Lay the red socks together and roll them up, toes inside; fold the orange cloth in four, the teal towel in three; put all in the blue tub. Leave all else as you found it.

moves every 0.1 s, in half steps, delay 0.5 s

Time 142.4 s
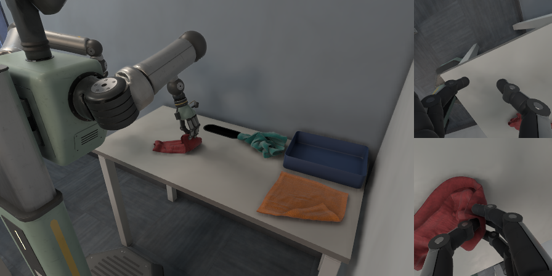C531 R480659525537591482580459456004t500488644i523493643m500509648r477498645e480549485 L375646561500600500587500549042t500531645i523397629m500471647r477397629e308550547

R459538503495484488500
R469538503e467554509
R476534501502498501500m500486494e499554504
R488520498503500513500t500508496i500507502m500492496r500502499
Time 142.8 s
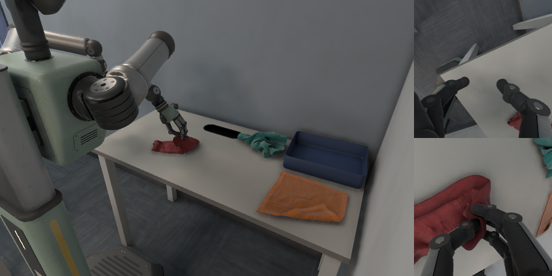C531 R467663527561579489577438485004t500488644i523493643m500510648r477498645e457553493 L375646561500600500587500549042t500531645i523397629m500471647r477397629e308550547

R497504497504500527500t500496500i500520504m500504498r500515502
R498496499507498542500t500487501i500526503m500512498r500521501
R498494499509500552500t500486502m500513499
R498492499510500557500t500486501i500518501m500512499r500517500
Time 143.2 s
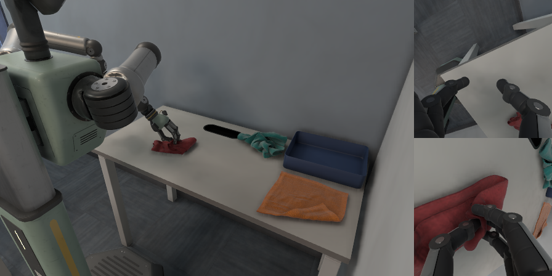C531 R460671528563577491577437489004t500488644i523493643m500510648r477498645e449564495 L375646561500600500587500549042t500531645i523397629m500471647r477397629e308550547

R498492499510500557500t500494500i500509501m500505500r500509500
R498492499509500552500t500498500
R496492499509500546500m500499500r500501500
R492492501507500539500
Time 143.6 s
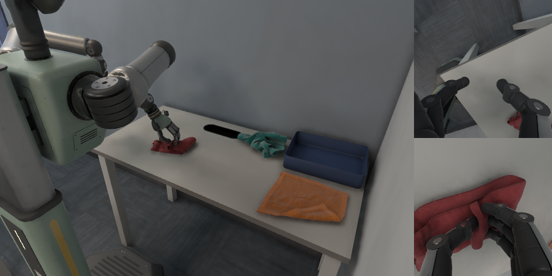C531 R459671528536593495592464487025t500478645i523517646m500521647r477517646e469558491 L375646561500600500587500549042t500531645i523397629m500471647r477397629e308550547

R490490500504500529500t500499500i500503500m500501500r500502500
R487476500502500510500t500496500i500505500m500504500r500504500
R491460498499500492500
R511452493496504483500
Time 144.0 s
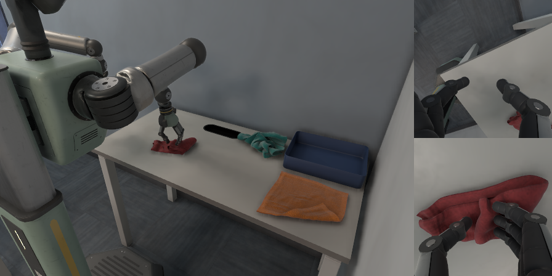C531 R457670529500600501599500486032t500474645i523523647m500524647r477524646e493556479 L375646561500600500587500549042t500531645i523397629m500471647r477397629e308550547

R539454488496510483500m500501500
R569468482498514490500
R590484478500516497500
R599492477500518500500
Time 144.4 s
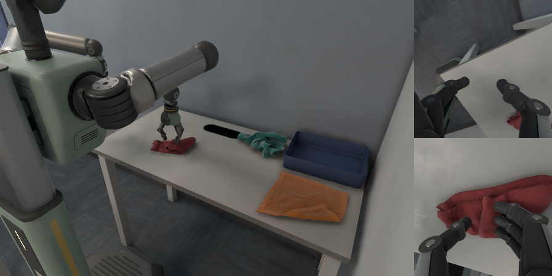C531 R455664529496600501599504486038t500471645i523527647m500528647r477527646e497555475 L375646561500600500587500549042t500531645i523397629m500471647r477397629e308550547

R593492478500516500500
R572492481500514500500
R550494487501510498500
R525498492
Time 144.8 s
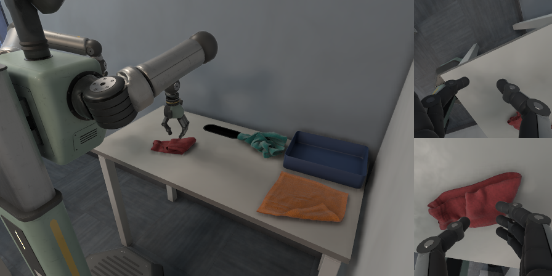C531 R471658526502600500597498475040t500470645i523528647m500528647r477528646e501549470 L375646561500600500587500549042t500531645i523397629m500471647r477397629e308550547

R508498496
hold
hold
R486514501502498507500t500499500i500501500m500501500r500502500
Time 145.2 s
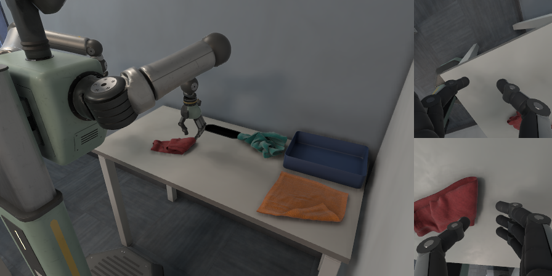C531 R485657523502600500594498466040t500470645i523528647m500528647r477528646e508549462 L375646561500600500587500549042t500531645i523397629m500471647r477397629e308550547

R474530507504498514500t500497500i500503500m500503500r500504500
R464546509506496518500
R461552510509496520500
R469546506507498516500
R482536503504498511500
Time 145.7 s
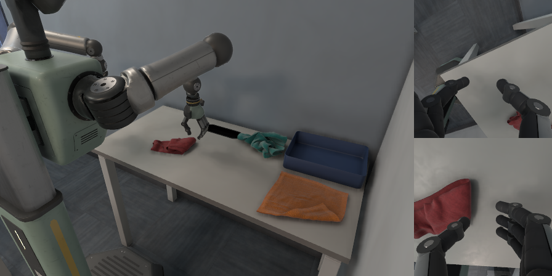C531 R485657523502600500594498466040t500470645i523528647m500528647r477528646e509549462 L375646561500600500587500549042t500531645i523397629m500471647r477397629e308550547

R492532504
R497528500
R500516497
Rt500499500
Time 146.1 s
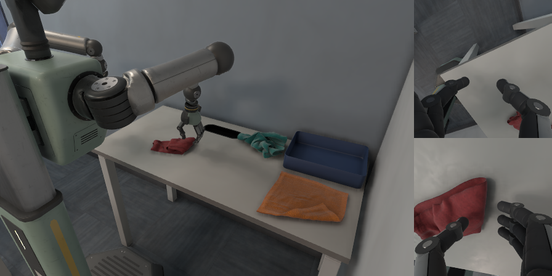C531 R477668525488599504594512469045t500468645i523531647m500531647r477531646e511558462 L375646561500600500587500549042t500531645i523397629m500471647r477397629e308550547

hold
R500500497
hold
Rt500502500i500498500m500498500r500499500
